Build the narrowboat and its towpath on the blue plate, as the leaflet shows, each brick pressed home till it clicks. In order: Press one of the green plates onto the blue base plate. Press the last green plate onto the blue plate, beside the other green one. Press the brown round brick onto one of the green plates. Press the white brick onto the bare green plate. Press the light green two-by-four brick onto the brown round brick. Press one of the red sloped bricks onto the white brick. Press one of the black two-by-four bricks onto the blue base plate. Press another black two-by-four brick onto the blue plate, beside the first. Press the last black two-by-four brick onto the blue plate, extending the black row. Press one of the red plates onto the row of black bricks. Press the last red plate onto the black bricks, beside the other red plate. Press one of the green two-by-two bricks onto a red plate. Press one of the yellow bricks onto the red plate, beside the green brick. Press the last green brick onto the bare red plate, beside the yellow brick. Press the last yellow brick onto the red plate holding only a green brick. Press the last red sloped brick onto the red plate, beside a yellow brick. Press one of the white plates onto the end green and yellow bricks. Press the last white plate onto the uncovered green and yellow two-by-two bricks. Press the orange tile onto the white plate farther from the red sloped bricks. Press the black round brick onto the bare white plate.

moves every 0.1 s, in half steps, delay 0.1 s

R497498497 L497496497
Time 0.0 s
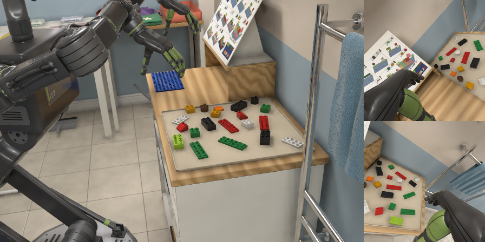C528 R481607526500600500598500482096t515488623i521606624m504606625r487607622l472604602e444565454 L496603621501600500402501518096t515512623i521394624m504394625r487393622l472396602e424602660

R489498485
R476498465 L499498499
R462498440
R450498418
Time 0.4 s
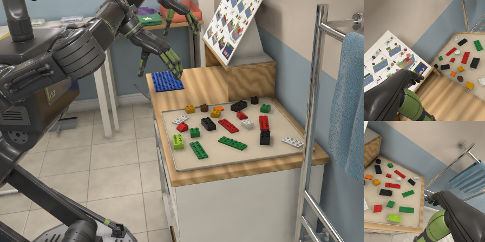C528 R478607521500600500598500482096t515488623i521606624m504606625r487607622l472604602e442566451 L496603622501600500402501518096t515512623i521394624m504394625r487393622l472396602e424603660

R442496409
R439498406
R441498405
R441498405
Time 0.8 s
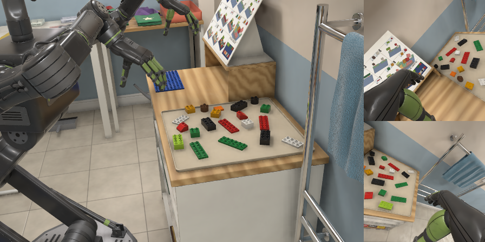C528 R466607502500600500598500482096t515488623i521606624m504606625r487607622l472604602e433568433 L496603621501600500402501518096t515512623i521394624m504394625r487393622l472396602e424603660

R441498405
R439498404
R438498405
R439500406
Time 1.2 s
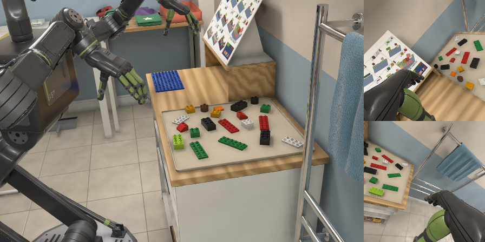C528 R453607479500600500598500482096t515488623i521606624m504606625r487607622l472604602e409575410 L496603621501600500402501518096t515512623i521394624m504394625r487393622l472396602e424603660

R441500405
R442498404
R441498405
R441498405
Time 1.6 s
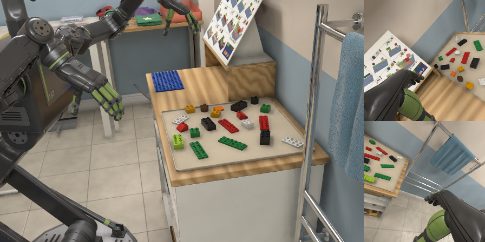C528 R442607461500600500598500482096t515488623i521606624m504606625r487607622l472604602e389583402 L496603621501600500402501518096t515512623i521394624m504394625r487393622l472396602e424602660

R441500405
R441500405
R441500405e380558528
R442498404
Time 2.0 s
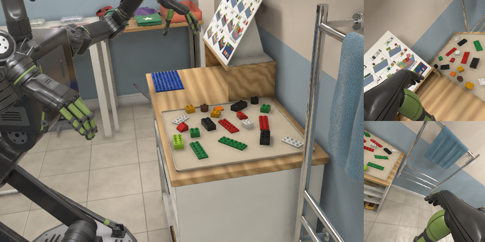C528 R429607441500600500598500482096t515488623i521606624m504606625r487607622l472604602e358595401 L496603621501600500402501518096t515512623i521394624m504394625r487393622l472396602e424602660

R445498407
R446500411
R454500426
R466500445e474524519
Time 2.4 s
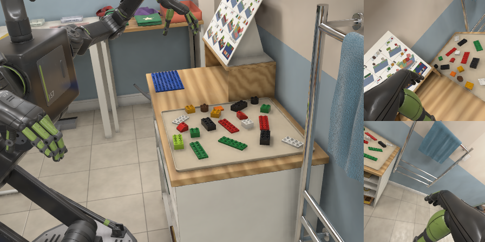C528 R417607421500600500598500482096t515488623i521606624m504606625r487607622l472604602e339605409 L495603621501600500402501518096t515512623i521394624m504394625r487393622l472396602e424603660

R482500468
R495500486
hold
hold
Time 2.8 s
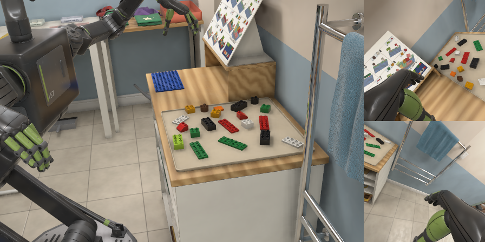C528 R414607415500600500598500482096t515488623i521606624m504606625r487607622l472604602e335609411 L495603621501600500402501518096t515512623i521394624m504394625r487393622l472396602e424602660

hold
hold
R503498500
hold
R503498500
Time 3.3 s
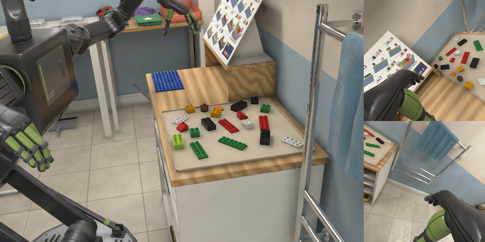C528 R414607416500600500598500482096t515488623i521606624m504606625r487607622l472604602e335609411 L495603621501600500402501518096t515512623i521394624m504394625r487393622l472396602e424602660

hold
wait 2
B500498506
B502493521
B504487538
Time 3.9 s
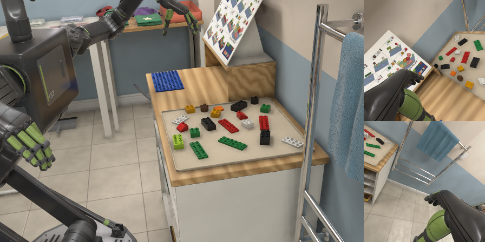C528 R415606416500600500599500483096t515488623i521606624m504606625r487607622l472604602e336608411 L494603623501600500401501517096t515512623i521394624m504394625r487393622l472396602e423602660

B505483548
B504483547
B503487536
B501494518
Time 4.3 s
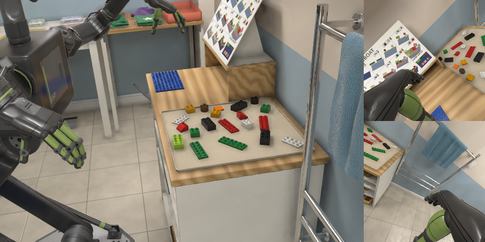C528 R432607414499600500600501497096t515488623i521606624m504606625r487607622l472604602e352608400 L482603630501600500400501504096t515512623i521394624m504394625r487393622l472396602e408602659

hold
hold
hold
hold
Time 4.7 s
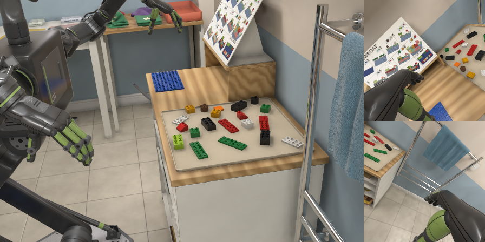C528 R434606416500600499600500498096t515488623i521606624m504606625r487607622l472604602e357608398 L481603632501600500400501502096t515512623i521394624m504394625r487393622l472396602e404602658

hold
R501504499 L501502499
R501514501e500516500 L501514501e500516500
R501528501e501530499 L501528501e503532500
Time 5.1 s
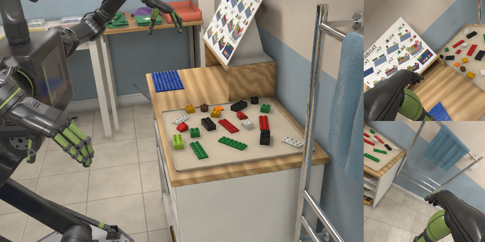C528 R434607415500600500600500498096t515488623i521606624m504606625r487607622l472604602e356608398 L481603631501600500400501502096t515512623i521394624m504394625r487393622l472396602e404602658

R500532500e501534499 L500534500e503538500
R501522499e501524499 L500522500e501526499
Re503508500
hold
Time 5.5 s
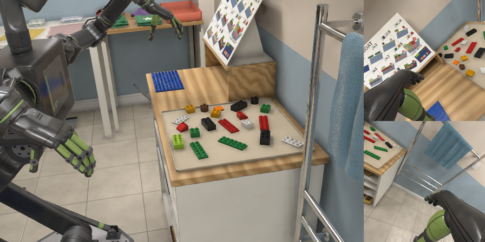C528 R433613415500600500600500498096t515488623i521606624m504606625r487607622l472604602e357615398 L480609631501600500400501502096t515512623i521394624m504394625r487393622l472396602e404609658

hold
hold
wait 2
Li499500500m500513500r500505501
Li496500500m500539491r500528499l501515506
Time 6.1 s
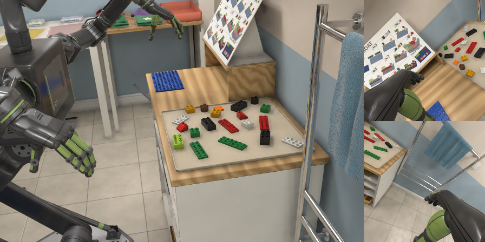C528 R434613415500600500600500498096t515488623i521606624m504606625r487607622l472604602e356615398 L481609631501600500400501502096t515512623i521394624m504394625r487393622l472396602e404609658

Li495500500m501555468r501559478l505546502
Li496500500m502544454r502557452l507562477
Lm502520462r503531449l505544453
Lm501505481l502515461
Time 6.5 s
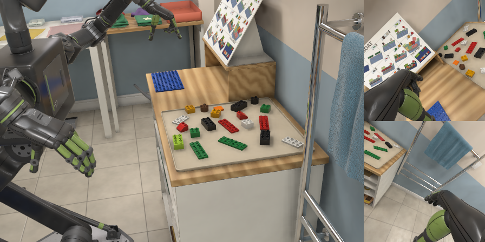C528 R434613415500600500600500498096t515488623i521606624m504606625r487607622l472604602e356615398 L481609631501600500400501502072t515512623i516395624m505455586r490459586l478456591e404608658

Ll500500480
hold
L506504492t500491501i499514501r500500499l501500497
L517510474t500488501i499517499
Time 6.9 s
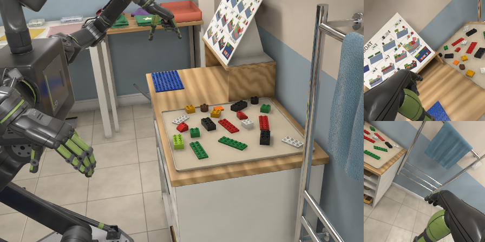C528 R434613415500600500600500498096t515488623i521606624m504606625r487607622l472604602e356615398 L481609631501600500400501502071t515512623i516396624m506457575r490460567l478461561e404608658

L529518452t500487500i500514495
L540526431500498500500t500490496i501514483
L546532417500496500500t500489490i501511485
L550534412500496500500t501488484i500503493
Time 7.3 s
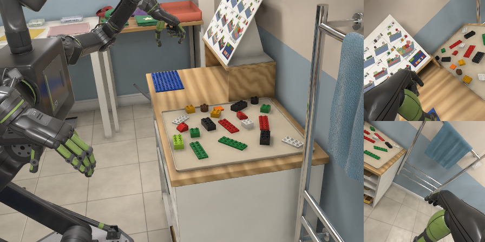C528 R434613415500600500600500498096t515488623i521606624m504606625r487607622l472604602e356615398 L487614620501600500400501501041t515495622i516421613m506457575r490460566l479461560e414614655

L548534410499494501500t501490487i501502498
L544534409497492500500t499495500i501505497m500500499r500500499l500500499e569520454
L540534407499492499500t499503503i500501498r501500500l501500500e559504460
L534534407499492499500t500496497i500503499
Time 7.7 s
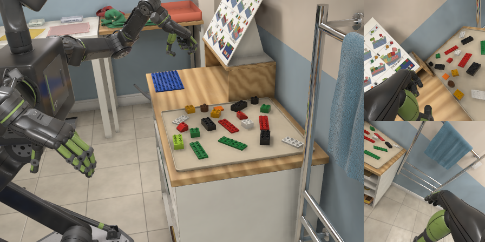C528 R434613415500600500600500498096t515488623i521606624m504606625r487607622l472604602e356614398 L497621600501600498400500496028t516484611i517426607m506456574r490460566l479461559e430620646

L533536405497492500500t501485491i501509497m500500497r500499498l500500498
L529536404497492500500t501498496i500499501m500500501r499500500l499500500
L524536405497492500500t500504499l500500501e551512440
L522534405497490500500i499494502m500500502r500500501e547500444
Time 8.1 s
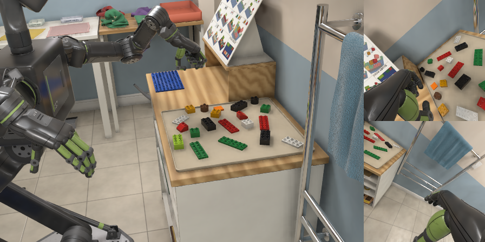C528 R434613415499600500600501498096t515488623i521606624m504606625r487607622l472604602e357615398 L504629579501600497401500490020t517478606i517428607m506457573r490460565l478461559e443622634

L517534403496490498500e545502437
L513534402497492497500e541512433
L509534403499492499500
L506534403497492500500
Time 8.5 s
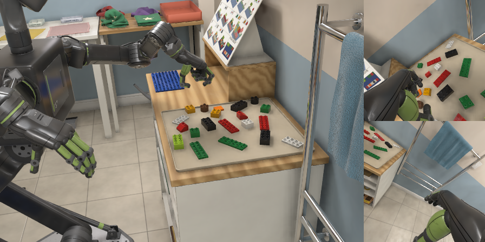C528 R434613415499600500600501498096t515488623i521606624m504606625r487607622l472604602e357615398 L508636558501600495401501483027t516482606i516424608m506457574r490460566l479461560e453624620

L502534401497492500500
L498534402496492498500
L495534405497492497500
L492536405499492499500e516502423
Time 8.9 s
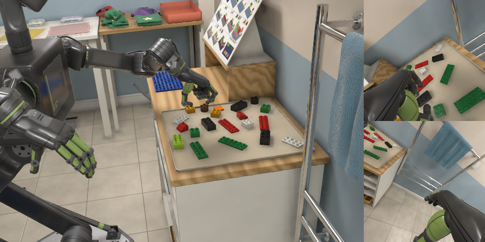C528 R434613415499600500600501498096t515488623i521606624m504606625r487607622l472604602e357615398 L508644536502600493403500477027t516482606i516424608m506457574r490460566l479461560e460627603

L490542409497494500500e517482436
L491554422497496500500e515472451
L494560443499496499500e510478467
L497552470
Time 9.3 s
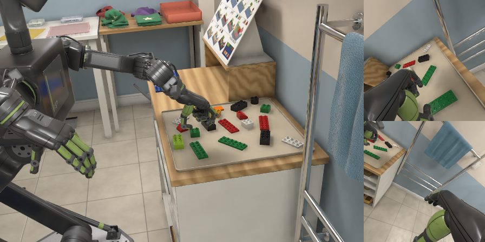C528 R434613415499600500600501498096t515488623i521606624m504606625r487607622l472604602e357615398 L507656516502600492404500473027t516482606i516424608m506457574r490460566l479461560e464624587

L498538491
L497518500
hold
hold
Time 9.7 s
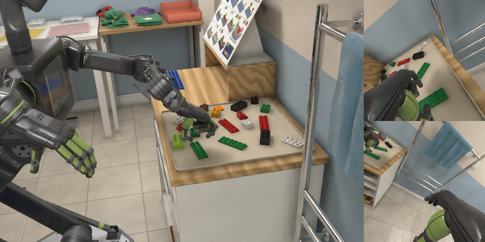C528 R434613415499600500600501498096t515488623i521606624m504606625r487607622l472604602e357615398 L506661515503600492404500472027t516482606i516424608m506457574r490460566l479461560e463626586

hold
hold
L500498503
hold
L500498503
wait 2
L499514501
L497530500
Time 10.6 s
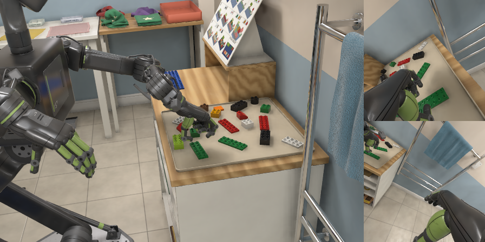C528 R434613415499600500600501498096t515488623i521606624m504606625r487607622l472604602e357615398 L506662515503600492404500472027t516482606i516424608m506457574r490460566l479461560e463627586

L496538501
L497534500500498500500
L497522500
hold
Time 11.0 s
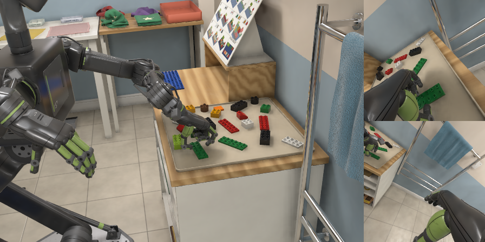C528 R434613415499600500600501498096t515488623i521606624m504606625r487607622l472604602e357615398 L506669514502600492404500471027t516482606i516424608m506457574r490460566l479461560e462630586

hold
hold
L500500503
L500506503
L500510503
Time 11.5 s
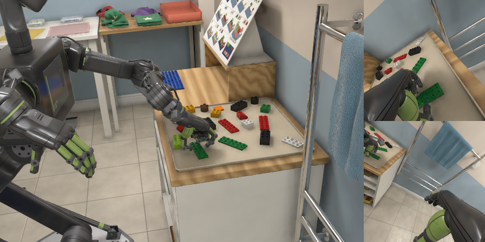C528 R434613415499600500600501498096t515488623i521606624m504606625r487607622l472604602e357615398 L506670514503600492404500471027t516482606i516424608m506457574r490460566l479461560e462631586

L500510503
L499510501
L499510501
L499510501
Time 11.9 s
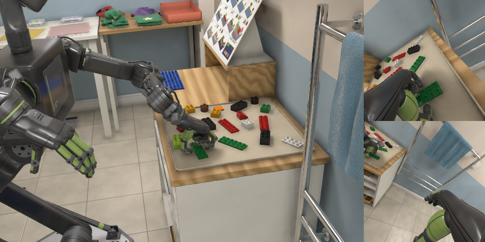C528 R434613415499600500600501498096t515488623i521606624m504606625r487607622l472604602e357615398 L506672514503600492404500471027t516482606i516424608m506457574r490460566l479461560e461632586

L499498501
hold
hold
hold
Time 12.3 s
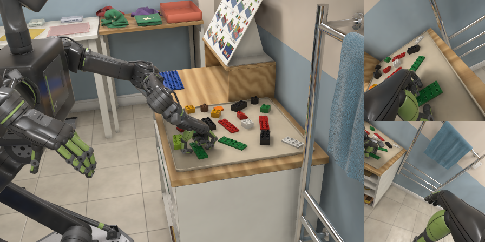C528 R434613415499600500600501498096t515488623i521606624m504606625r487607622l472604602e357615398 L506672514503600492404500471027t516482606i516424608m506457574r490460566l479461560e461632586

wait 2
Lt500496500i500505500
Li501505500
Lt501496500i501505500
Li501505500
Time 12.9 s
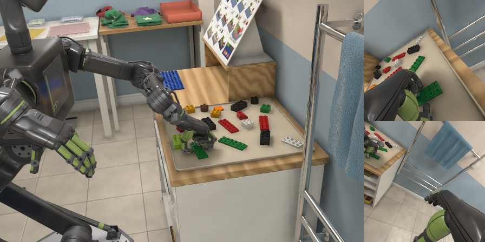C528 R434613415499600500600501498096t515488623i521606624m504606625r487607622l472604602e357615398 L506672514503600492404500471021t516479606i517429608m506457574r490460566l479461560e461632586

Lt500498500i500505500
Li500505500
Lt500497500i500502500
Lt500499499i500502499
L501500501t501497499i501504498m500500497r500500498l500500498
L501502501r500500497l501500497
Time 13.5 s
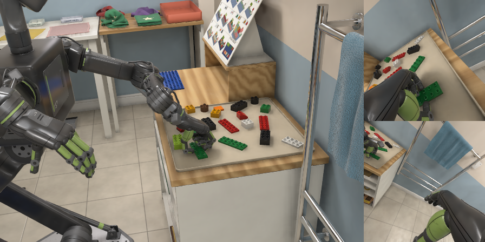C528 R434613415499600500600501498096t515488623i521606624m504606625r487607622l472604602e357615398 L506672514503600492404500471016t517476606i517433608m506457574r490460566l479461560e461632586

Lt501496499i501505498m500500497r500500497
Lt500496499m500500497r500500497l501499497
Lm500500497r500500497
Lm500500497r500500497l500500498
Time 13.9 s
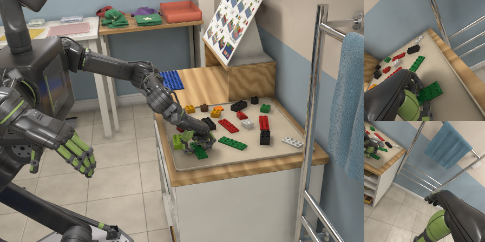C528 R434613415500600500600500498096t515488623i521606624m504606625r487607622l472604602e357615398 L506672514503600492404500471016t517475607i518433608m506456569r490460561l479460555e461632586

Lm500500497r500500497l500500498
hold
Lm500500497r500499497l500499498
L500500503
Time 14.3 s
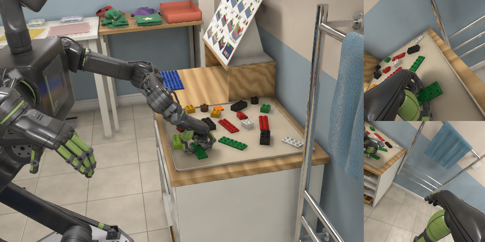C528 R434613415500600500600500498096t515488623i521606624m504606625r487607622l472604602e357615398 L506672514503600492404500471015t517475607i518433608m506456566r490460559l479460553e461632586

L500484503
L501464504m500499498r500499499l500499499
L497442524
L493434549
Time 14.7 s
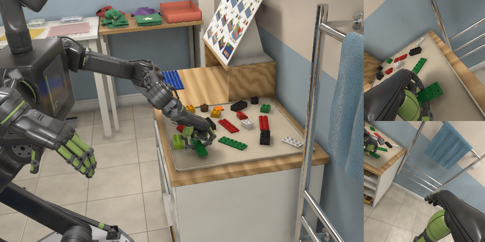C528 R434613415499600500600501498096t515488623i521606624m504606625r487607622l472604602e357615398 L506667515503600492404500471016t517475607i518433608m506456564r490459557l478459552e462631586

L491452579497502500500r499499499
L488476600e483492597
L485494611499502501500e472494606
L485496611499502501500
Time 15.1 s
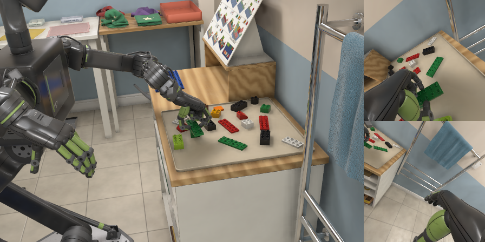C528 R434613415499600500600501498096t515488623i521606624m504606625r487607622l472604602e357615398 L504659533503600491404501472016t517475607i518433608m506455563r490458556l478458551e460628601

L486500610499502501500
L486500610499502501500
L486500613499502501500
L486500613497502500500e427480596
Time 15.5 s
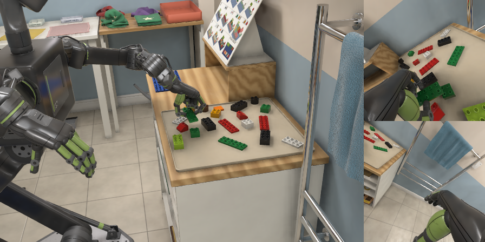C528 R434613415500600500600500498096t515488623i521606624m504606625r487607622l472604602e357615398 L500659556503599490404500474016t517475607i518433608m506455563r490458556l478458551e450627623

L486500610497502500500
L486498610497502500500
L488500611497502500500
L486500613497502500500
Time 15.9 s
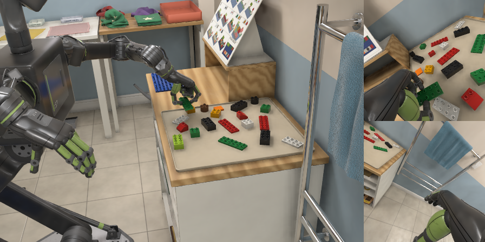C528 R434613415500600500600500498096t515488623i521606624m504606625r487607622l472604602e356615398 L497659580503599488403500476016t517475607i518433608m506455563r490458556l478458551e433623643

L486500613497502500500
L488500611497502500500
L488500611497502500500
L488498611497502500500
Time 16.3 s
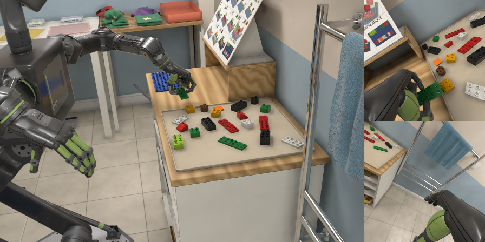C528 R434613415500600500600500498096t515488623i521606624m504606625r487607622l472604602e356615398 L494659607503599486403500478016t517475607i518433608m506455563r490458556l478458551e408612657

L488498611497502500500
L488500611497502500500
L488500611
L488500611499500499500
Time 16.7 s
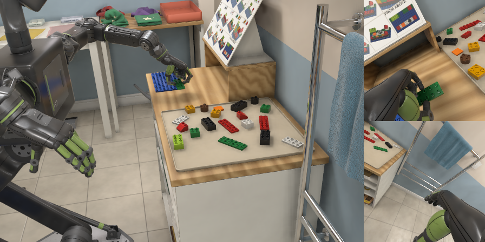C528 R434613415500600500600500498096t515488623i521606624m504606625r487607622l472604602e356615398 L491659628503599484402500479016t517475607i518433608m506455563r490458556l478458551e397605660

L489500610499502499500
L489500610497502500500
L486498610
L486500610500502500500
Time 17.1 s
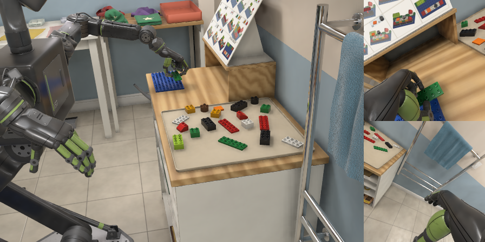C528 R434613415500600500600500498096t515488623i521606624m504606625r487607622l472604602e356615398 L489659651503598482402500480016t517475607i518433608m506455563r490458556l478458551e389599660

L488500608
L488502608500502500500
L489510604
L491520594500502500500
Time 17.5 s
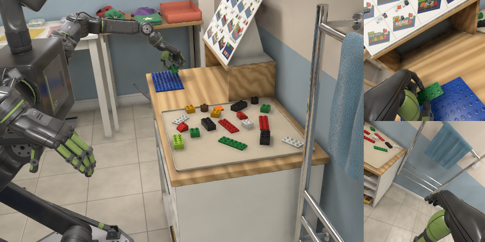C528 R434613415500600500600500498096t515488623i521606624m504606625r487607622l472604602e356615398 L485660675503598482402500481016t517475607i518433608m506455563r490458556l478458551e388599660

L493530566
L496536534
L499526511
hold
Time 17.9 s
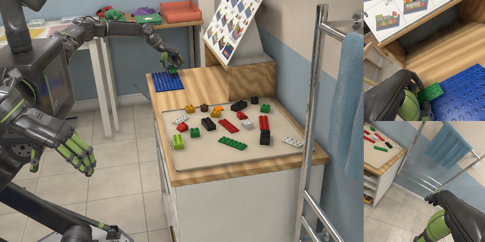C528 R434613415500600500600500498096t515488623i521606624m504606625r487607622l472604602e356615398 L484667687503598481402499482016t517475607i518433608m506455563r490458556l478458551e393603660

Lt499496497i500505499r500499500
hold
hold
hold
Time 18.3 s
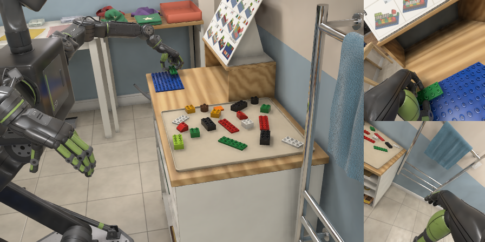C528 R434613415500600500600500498096t515488623i521606624m504606625r487607622l472604602e356615398 L484667687503598481402500482015t517474606i517432609m506455563r490457556l478458551e394604660

L503500497
L503500494
L503498494
hold
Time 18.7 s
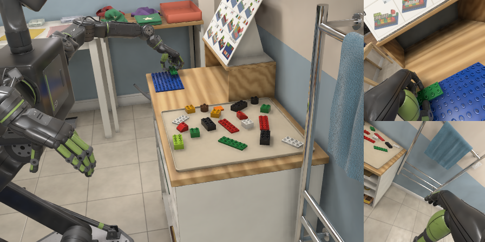C528 R434613415500600500600500498096t515488623i521606624m504606625r487607622l472604602e356615398 L484667687503598482402499482015t517474606i517432609m506455563r490457556l478458551e394604660

hold
hold
L510510499499502499500
L516520499497504497500
L513520499
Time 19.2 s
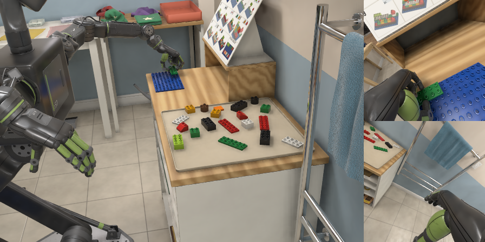C528 R433613415500600500600500498096t515488623i521606624m504606625r487607622l472604602e356615398 L485668687503598481402500483015t517474606i517432609m506455563r490457556l478458551e394604660

L507510502
L506504503
hold
L501500501
